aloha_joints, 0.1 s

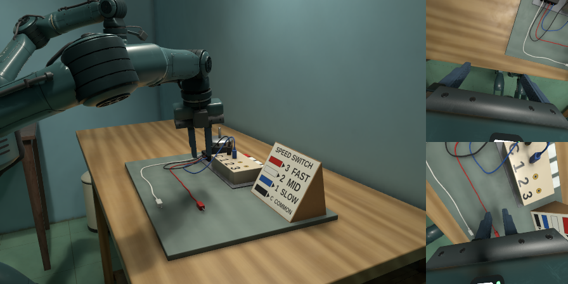R joints 112 23 -108 76 -67 78 -29, 551 -88 110, 9 13 -99, 98 -20 7, 24. L joints 147 45 -123 94 128 -99 41, 420 254 256, 0 0 -100, 0 -100 0, 110. Torso joints 242. Base. Camera 284 -840 354, 35 90 -27, 93 -38 -3
[2.557, 0.778, -2.139, 1.638, 2.232, -1.728, 0.714, 1.00, 1.963, 0.398, -1.881, 1.328, -1.170, 1.359, -0.514, 0.22, 0.242, 0.000, 0.000, 0.000]

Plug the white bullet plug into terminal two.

[2.557, 0.779, -2.140, 1.639, 2.232, -1.727, 0.714, 1.00, 2.024, 0.356, -1.948, 1.393, -1.183, 1.449, -0.470, 0.22, 0.242, 0.000, 0.000, 0.000]
